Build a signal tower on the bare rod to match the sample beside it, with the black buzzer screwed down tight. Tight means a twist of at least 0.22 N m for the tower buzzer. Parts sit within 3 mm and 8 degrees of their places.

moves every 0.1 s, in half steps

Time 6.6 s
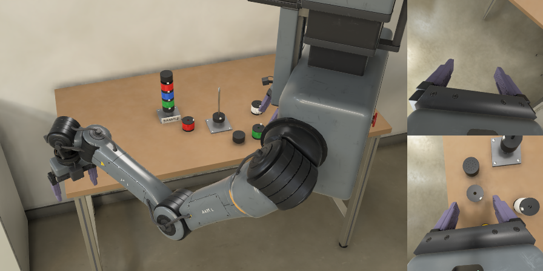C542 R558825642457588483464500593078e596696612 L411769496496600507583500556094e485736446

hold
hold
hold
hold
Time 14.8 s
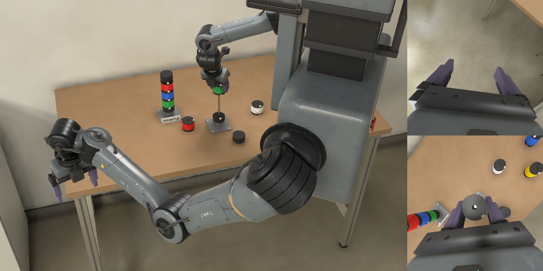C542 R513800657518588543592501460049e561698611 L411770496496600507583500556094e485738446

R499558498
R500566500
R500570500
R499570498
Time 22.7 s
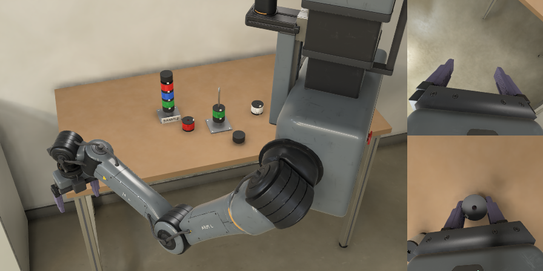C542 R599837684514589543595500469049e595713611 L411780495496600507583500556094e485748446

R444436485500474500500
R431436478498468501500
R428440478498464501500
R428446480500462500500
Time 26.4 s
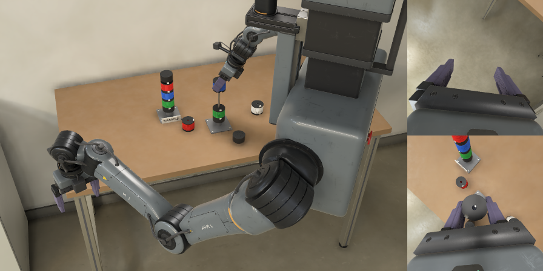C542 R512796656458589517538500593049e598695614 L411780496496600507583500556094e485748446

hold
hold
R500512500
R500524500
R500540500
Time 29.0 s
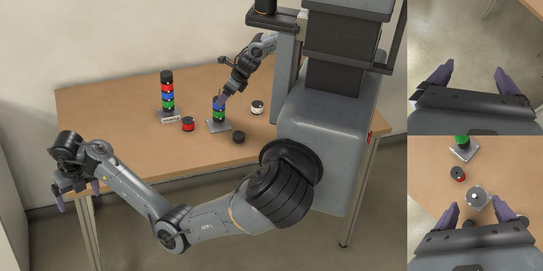C542 R517807652458589518539500592078e599698614 L411780496496600507583500556094e485748446

R509458422500512500500
R493490406500514500500
R475518408498516501500
R457538421498516501500
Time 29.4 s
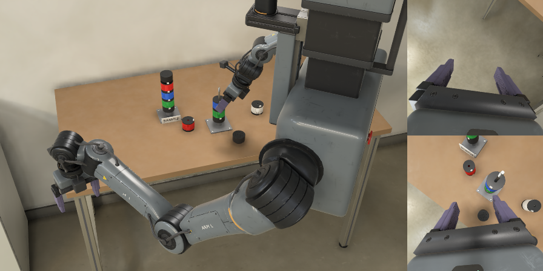C542 R516803634460589522549500587078e603694613 L411780496496600507583500556094e485748446

R443548443500518500500
R432548487500518500500
R426544533500516500500e423550500
R430538563500516500500e421542496
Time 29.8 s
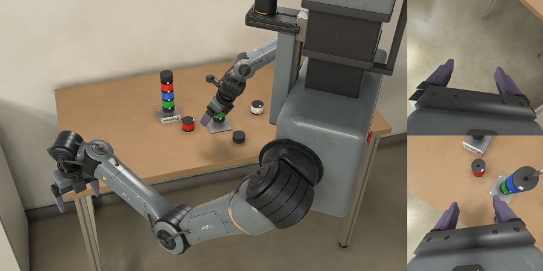C542 R502814630463589527560500580078e588706614 L411780495496600507583500556094e485748446

R436534571500516500500
R448536564500514500500
R456536552500510500500
R471532536500508500500
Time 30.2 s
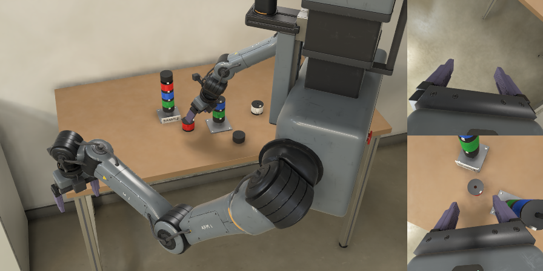C542 R489822644466589530568500574078e573715611 L411780496496600507583500556094e485748446

R484526519
R493516509
hold
hold
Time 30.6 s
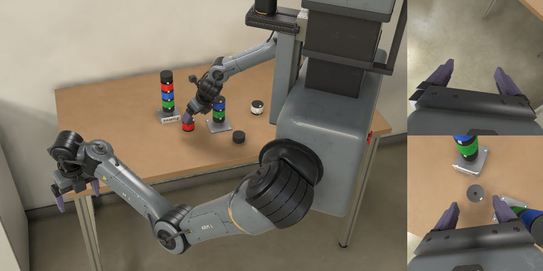C542 R487826647467589531569501572078e568718609 L411780496496600507583500556094e485748446

hold
hold
R496514505
R491530512
R483546515
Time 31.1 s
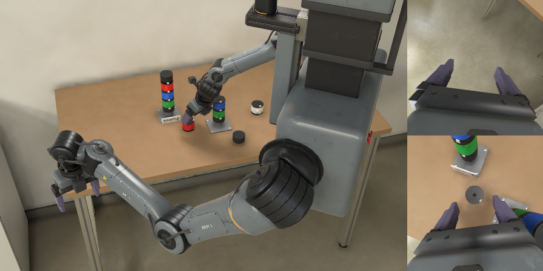C542 R486829648467589531569500572078e566720608 L411780496496600507583500556094e485748446

R481552519
R481548516
R485536514501500502460
R492524510503502501460
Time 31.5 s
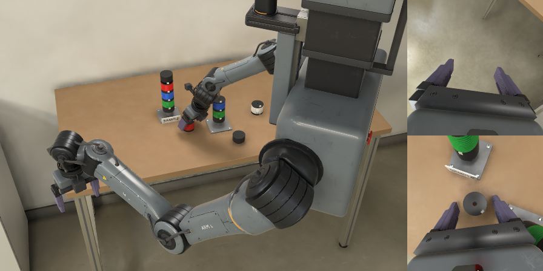C542 R482839652466589531569501572078e555728601 L411780496496600507583500556094e485748446

R496516505502502499460
R497508502500500500460
R498502501500500500460
R501500502500500500490
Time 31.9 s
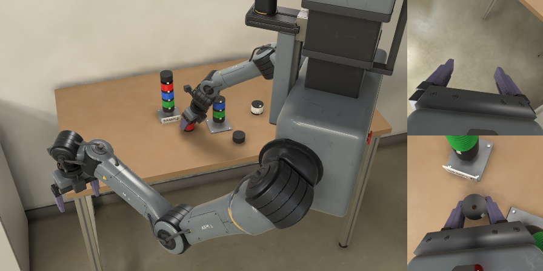C542 R481841652467589532570500572049e552730599 L411780496496600507583500556094e485748446

R500500500500500500490
R500500500500500500490
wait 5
R500496500 L500496500
R500484500e500482500 L500484500e500482500
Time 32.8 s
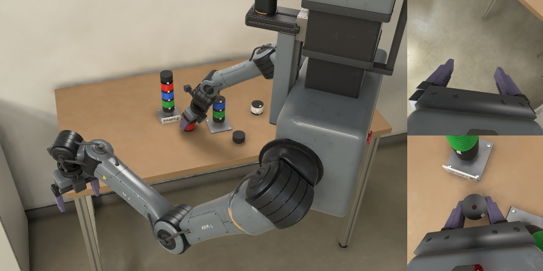C542 R481841652467589532570500572049e553730599 L411779496496600507583500556094e485748446

R501466502e497464499 L500466500e500466500
R498452501e502454503 L498452501e500456500
R498446501e510450508 L500448500e497456499
R500454500e505456504 L500454500e497458499
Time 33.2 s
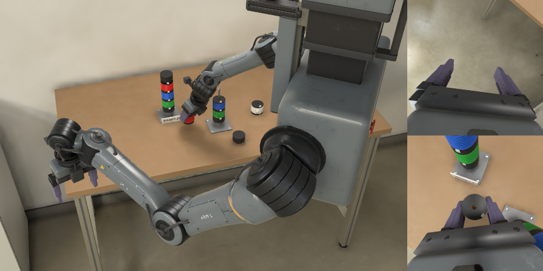C542 R481830652467589532570500572049e554721600 L411768496496600507583500556094e484740446

R500458500e501460502 L500460500e500460500
R500464500e498462497 L500466500e503462501
R501476502e489472490 L500478500e505466501
Le503482501
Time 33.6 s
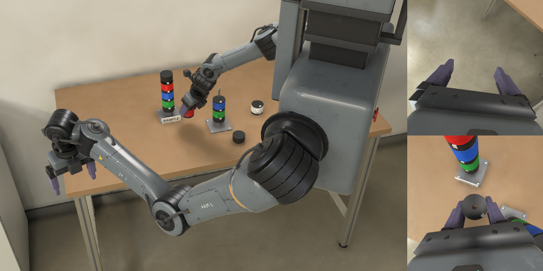C542 R481823653467589532570501572049e553713599 L411762496496600507583500556094e485731446

hold
hold
L500496500
hold
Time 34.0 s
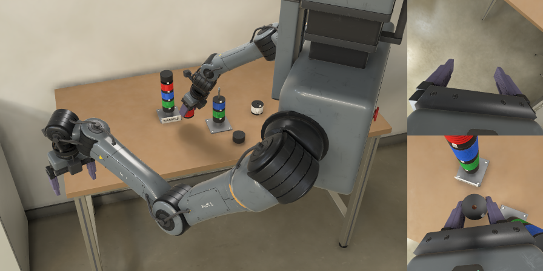C542 R481824653467589532570500572049e552713598 L411762496496600507583500556094e485731446

R501494502500502500500
R505482509500508500500
R506468517500516500500
R508456525500526500500
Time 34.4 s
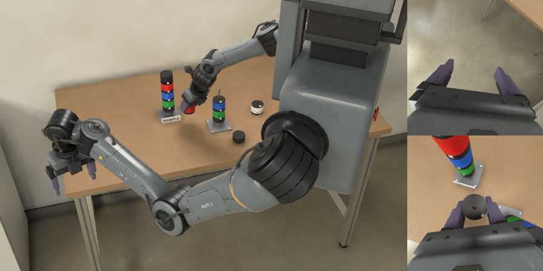C542 R483819655470589535576500565049e554710601 L411762495496600507583500556094e485731446

R513448529500534500500
R516446530500536500500
R516448527500538500500
R517450525500538500500
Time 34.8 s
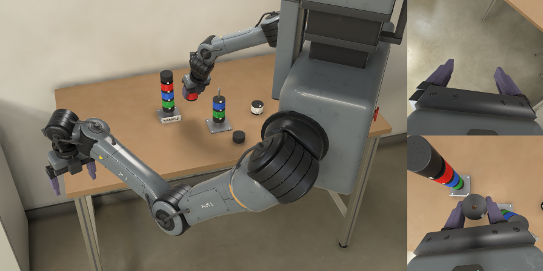C542 R486807661480589542591501542049e557705605 L411762496496600507583500556094e485731446

R520452521499538498500
R523452519499538498500
R525454515500538500500
R531456512500538500500
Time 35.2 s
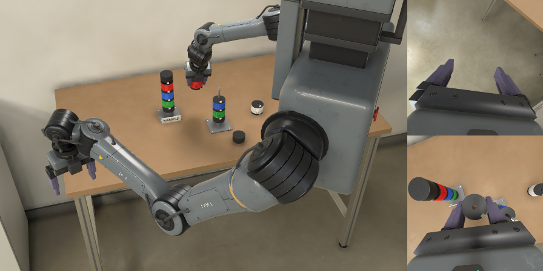C542 R492797665493589545599501514049e558701607 L411762496496600507583500556094e485731446

R538458505500538500500
R544462495501538497500
R547472486499538498500
R554480477499538498500 L500500500
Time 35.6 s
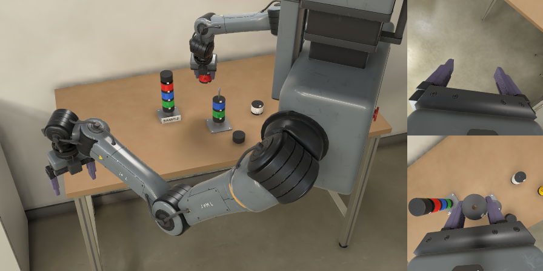C542 R501789663507589545599501484049e561699609 L411762495496600507583500556094e485731446

R558488472499536498500
R555496472500532500500
R546506475500526500500
R531518481499514498500
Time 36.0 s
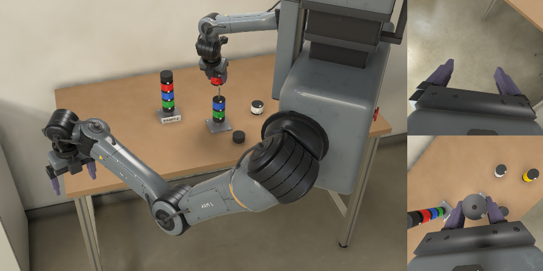C542 R512789658516589543593501464049e567699610 L411762496496600507583500556094e485731446

R514522492499506498500
R505514497
hold
R500498500
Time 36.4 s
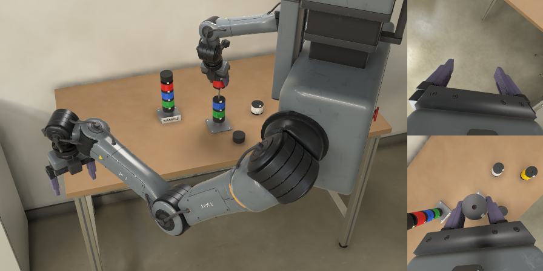C542 R513792657517589543593500462049e567700609 L411762496496600507583500556094e485731446

hold
R498500501
R500504500
R500506500
R500508500
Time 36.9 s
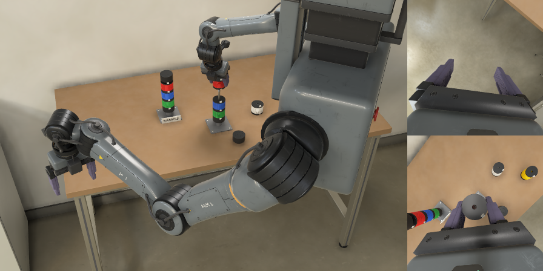C542 R513792657517589543593500462049e566700609 L411762496496600507583500556094e485731446

R500510500
R500510500
R500510500
R500510500
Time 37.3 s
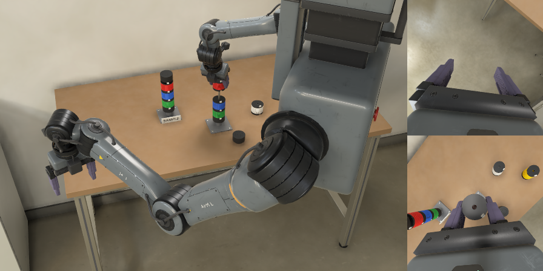C542 R513794657517589542593500462049e566701609 L411762496496600507583500556094e485731446

R500508500
R499504498
hold
R500500500
hold
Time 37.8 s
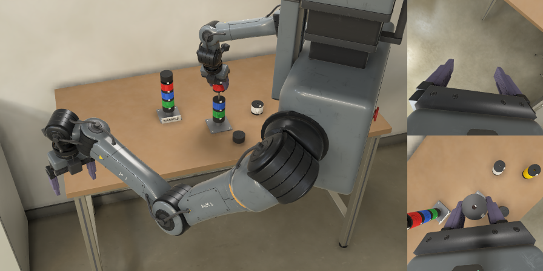C542 R513796657517589543593500462049e566702608 L411762496496600507583500556094e485731446

R500504500
R500516500
R500530500
R500538500
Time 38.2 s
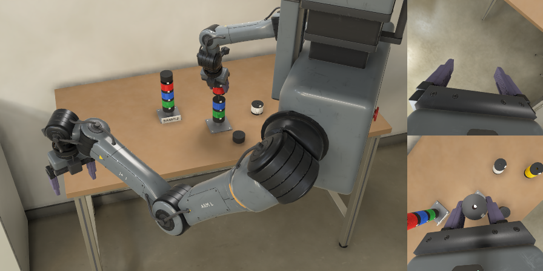C542 R513800657518589542593500462049e565703607 L411762496496600507583500556094e485731446

R500540500
R500532500
R500522500
R500514500
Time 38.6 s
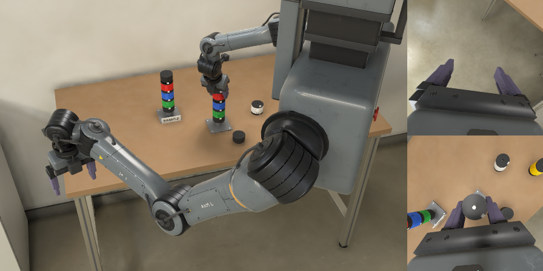C542 R513807657517589543593500462049e562707605 L411762496496600507583500556094e485731446

R500510500500500500530
hold
hold
hold
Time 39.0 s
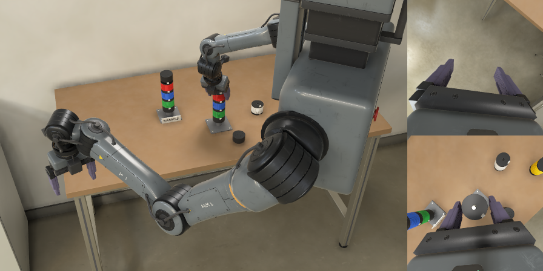C542 R513808657518589542593500462068e562707605 L411762496496600507583500556094e485731446

hold
hold
hold
hold
R496484493
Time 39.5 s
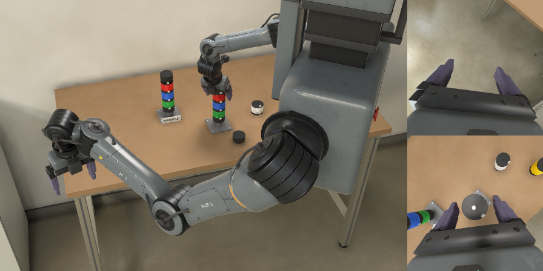C542 R513807657518589542593500462079e562707605 L411762496496600507583500556094e485731446

R493466481
R489452462497498502500
R488452442493496504500
R494480420484490505500
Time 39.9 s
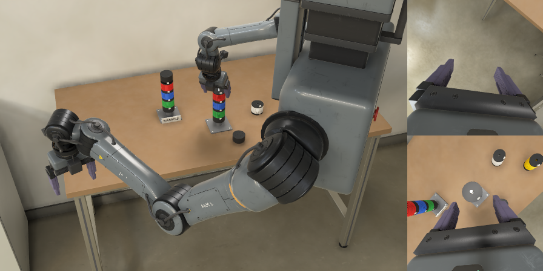C542 R511798647514591540594501465079e567704608 L411762496496600507583500556094e485731446

R505518408476486507500
R531550423472484508500
R554564449469482507500
R568566478467482508500
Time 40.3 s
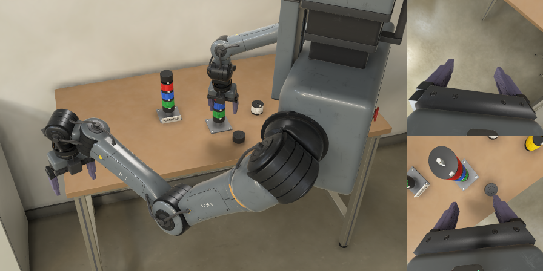C542 R519808632505598521597500477079e577704609 L411762496496600507583500556094e485731446

R573564493469484507500
R566562500474486507500
R551558500477488504500
R531548500485490502500
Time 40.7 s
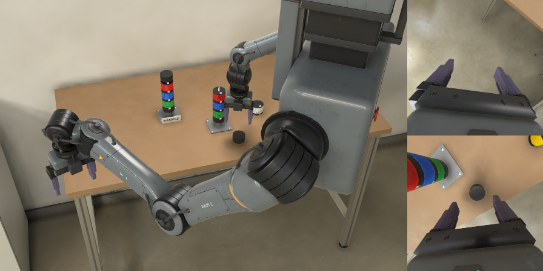C542 R532821632501600503599500487079e584705609 L411762496496600507583500556094e485731446

R512536500492494502500
R502518499
hold
R501500502500500500500
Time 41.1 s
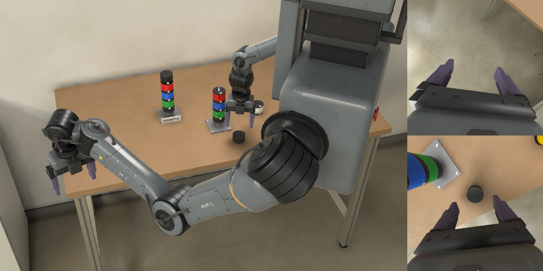C542 R532825632500600500599500489079e583707608 L411762496496600507583500556094e485731446

hold
hold
R499516498
R499534498
